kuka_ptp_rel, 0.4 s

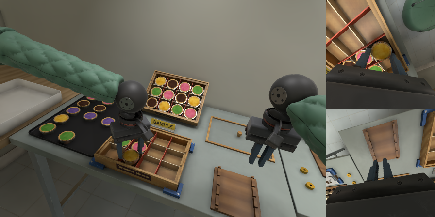R joints 92 106 -73 121 99 -106 38, 432 -675 142, 0 0 -100, 36 93 0, 14. L joints 109 -3 -100 101 107 -76 124, 528 -318 52, 0 0 -100, -40 92 0, 56. Torso joints 455. Camera 82 -357 513, 84 -10 -53, -4 -99 11

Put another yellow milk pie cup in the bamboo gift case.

R: PTP_REL {A1 0.01, A2 0.07, A3 -0.01, A4 0.00, A5 0.01, A6 0.03, A7 -0.07}
L: PTP_REL {A1 -0.26, A2 -0.10, A3 -0.28, A4 0.12, A5 -0.36, A6 0.25, A7 0.20}
L: GRIP(54.8)
